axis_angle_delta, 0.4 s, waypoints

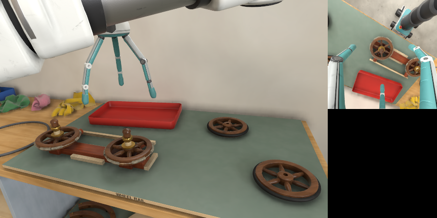R 418 -172 238, -1 1 -100, 1 100 1, 175, tips 0 -96 200, 83 48 200, -83 48 200. Base. Camera -74 -492 415, 86 34 -38, 35 -94 -6

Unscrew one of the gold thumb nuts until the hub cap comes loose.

position: -0.4 -0.7 -0.6; rotation: -0.50 -0.65 -0.58 0.9; index: 0.0 0.0 0.0
base: 0.0 0.0 0.0
